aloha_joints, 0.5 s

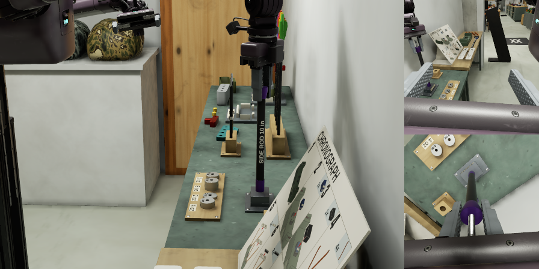R joints 108 25 -117 60 -82 24 161, 616 -237 271, 0 0 -100, 62 78 0, 27. L joints -49 54 49 139 -50 53 -138, 297 157 382, 9 -99 -7, -99 -8 -14, 110. Torso joints 781. Base. Camera 478 -1564 583, 0 96 -29, 100 0 -1
[-0.860, 0.939, 0.847, 2.434, -0.865, 0.919, -2.411, 1.00, 1.888, 0.436, -2.046, 1.042, -1.423, 0.419, 2.814, 0.24, 0.781, 0.000, 0.000, 0.000]

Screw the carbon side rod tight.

[-0.858, 0.940, 0.847, 2.434, -0.864, 0.919, -2.408, 1.00, 1.919, 0.422, -2.112, 1.059, -1.384, 0.469, 2.719, 0.34, 0.780, 0.000, 0.000, 0.000]
